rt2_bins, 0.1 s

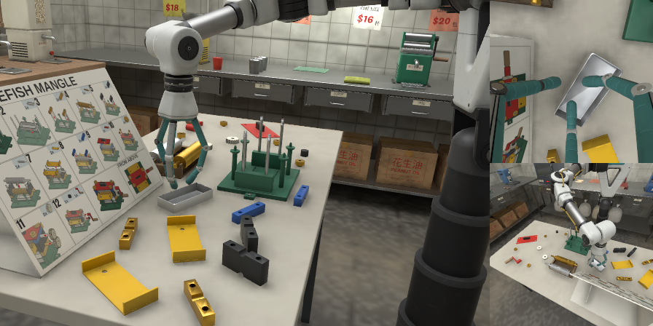R 610 -32 43, 0 -1 -100, -83 55 0, 34, tips 0 -23 199, 21 12 200, -20 12 199. Base. Camera 395 848 413, 7 -94 -34, -99 -10 6

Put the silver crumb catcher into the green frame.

0 128 129 124 128 128 128 205 128 128 128 128 128 128 128 128 128 128 128 128
